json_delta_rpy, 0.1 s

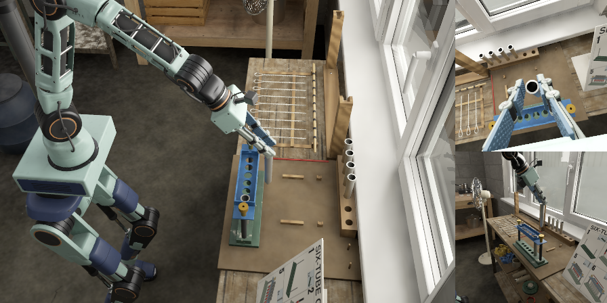R 609 -52 1151, 61 0 -79, 0 -100 0, 26. Base. Camera 637 -850 2017, -11 66 -74, 99 12 -4

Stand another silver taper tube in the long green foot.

{"arm": {"position": {"x": -17.0, "y": -1.8, "z": -1.8}, "grip": 0.13}}
